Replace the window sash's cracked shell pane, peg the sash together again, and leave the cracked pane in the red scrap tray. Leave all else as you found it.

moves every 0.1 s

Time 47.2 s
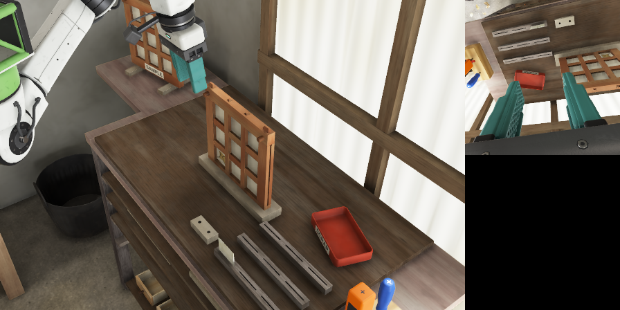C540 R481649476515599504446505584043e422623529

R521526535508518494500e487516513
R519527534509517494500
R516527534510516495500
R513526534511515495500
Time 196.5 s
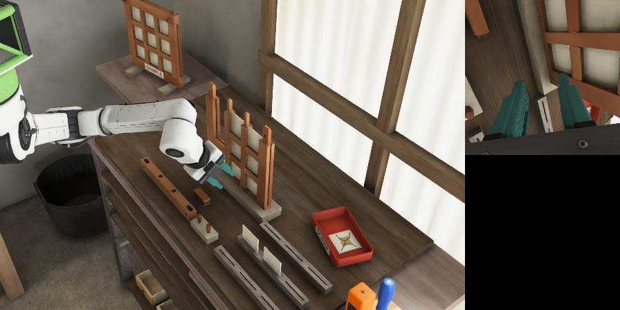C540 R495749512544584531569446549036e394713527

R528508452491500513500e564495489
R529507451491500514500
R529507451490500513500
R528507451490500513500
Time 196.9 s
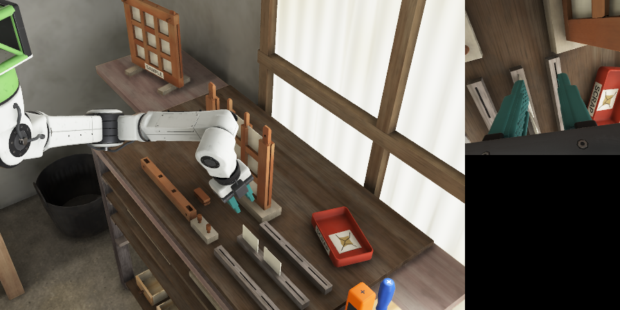C540 R507752492526595519577468555036e420711520

R527507452490500513500
R528506451491500513500
R527507453491500512500
R522511462493500510500
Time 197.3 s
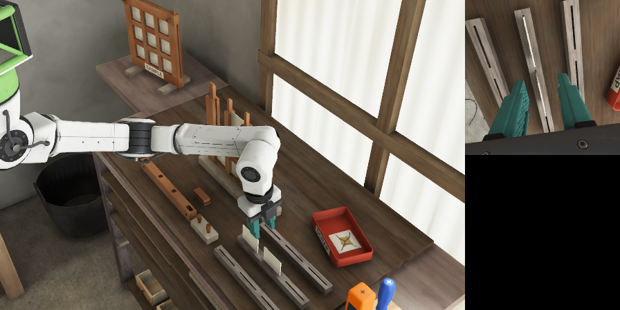C540 R519755471507600506581491558036e442708507

R515516473495500507500
R509522485497500504500
R504525493498500501500
R501523499
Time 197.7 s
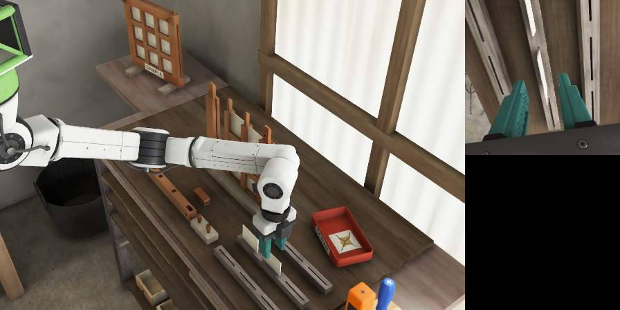C540 R523764464499600500581500558036e448709499

R500519500
R500512500
R500504500
Re501497502
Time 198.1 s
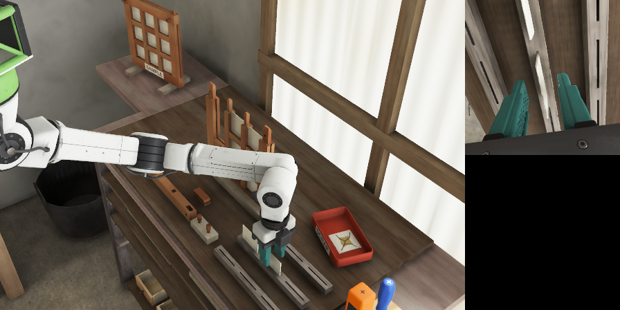C540 R523769464500600500581500558036e448712498

hold
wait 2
R500500500500500500496
hold
hold
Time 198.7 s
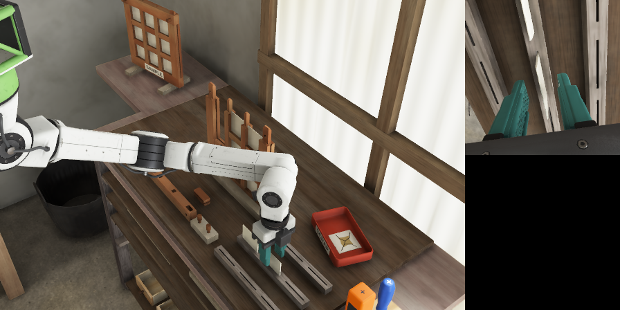C540 R523769464500600500581500558036e448711498

hold
R500499500500500500496
hold
R500499500500500500496
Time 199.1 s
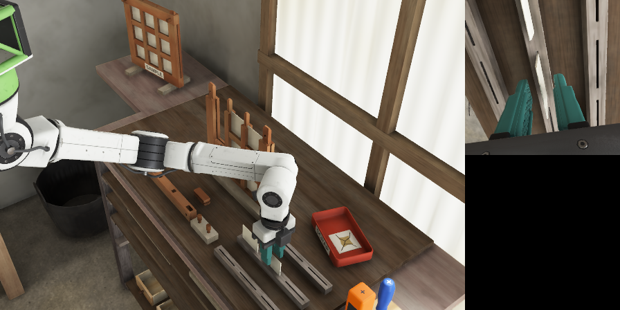C540 R523769464500600500581500558028e448711498

hold
R500500500500500500496
hold
R500500500500500500496
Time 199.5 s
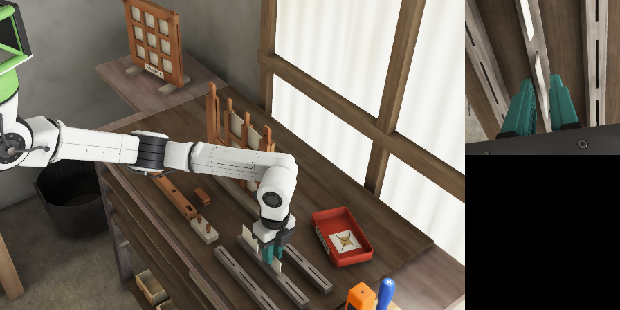C540 R523769464500600500581500558020e448711498

hold
R499500500500500500496
hold
R500499500500500500497
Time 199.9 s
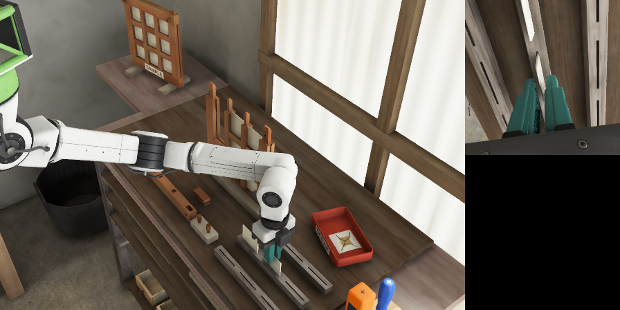C540 R523769464500600500581500558012e448711498

hold
R500499499500500500497
hold
R500500500500500500497
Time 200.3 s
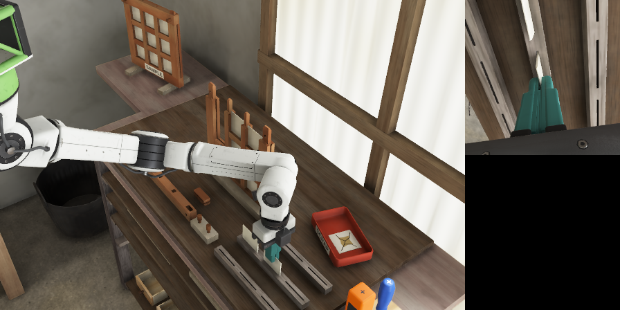C540 R523769464500600500581500558001e448711498

R500500500
hold
hold
R500491500
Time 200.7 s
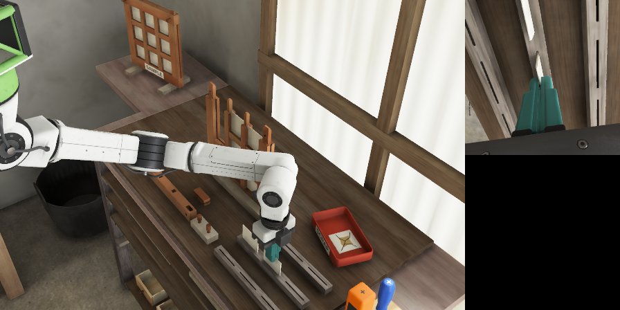C540 R523769464500600500581500558000e448711498

R500480500
R500470500
R500465500
R498461503
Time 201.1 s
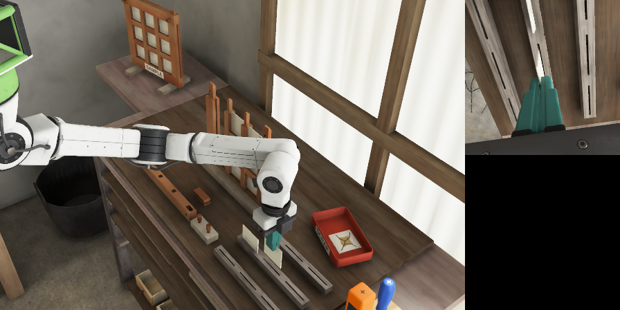C540 R523756464500600500581500558000e449707500

R495462508
R490463519e496479522
R485464528e490469533
R481465536e484461540
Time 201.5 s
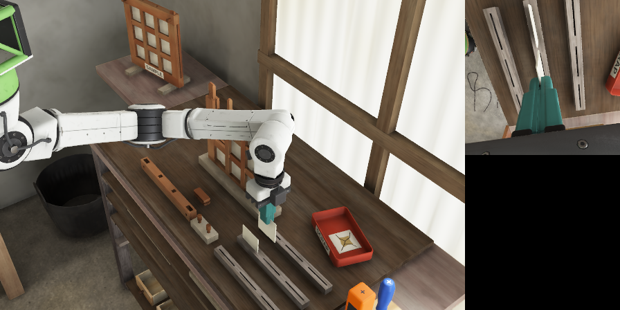C540 R520743471500600500581500558000e447698509

R479467539e479462539
R478468541e476463536
R478468541e474469531
R478468540e473468528
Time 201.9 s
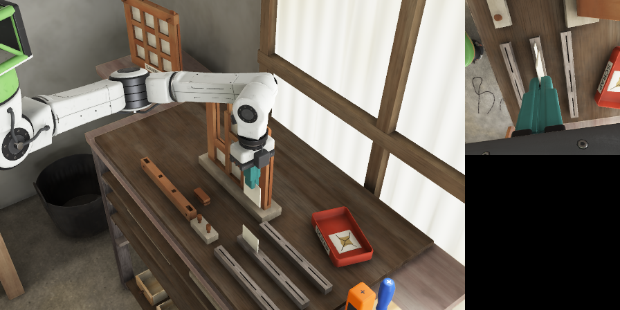C540 R509727490500600500581500558000e437683524

R478468540e471472525
R478468541e472469522
R478469540e471467520
R478468540
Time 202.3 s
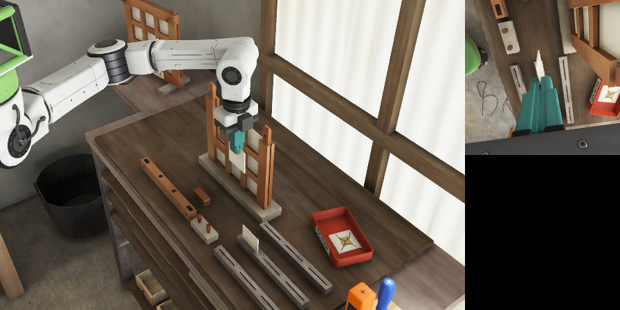C540 R500714506500600500581500558000e425670534

R478468540e471473514
R479468540
R479468540
R479469541
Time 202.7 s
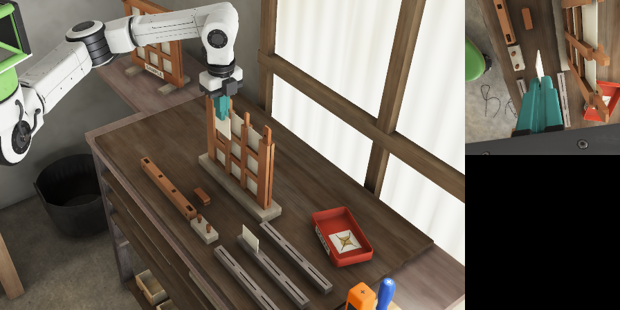C540 R491701523500600500581500558000e413661539

R481470543e475462505
R489476547e482463502
R496482551e494477499
R505492552e507494498
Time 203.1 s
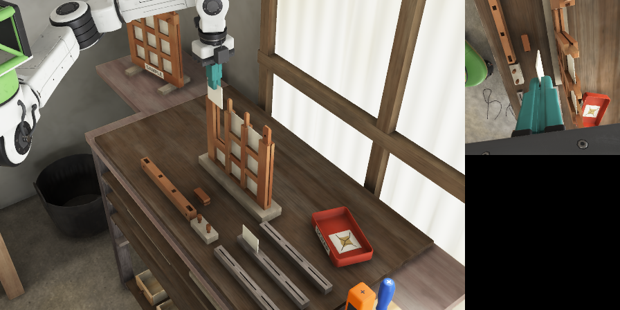C540 R487692541500600500581500558000e406649540

R511498549e516497496
R511501538
R509502525
R505501512
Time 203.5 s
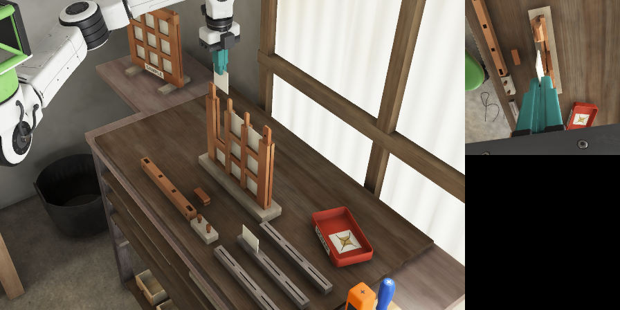C540 R491692558500600499581500558000e412648538

R502501504
hold
hold
hold
R500507500
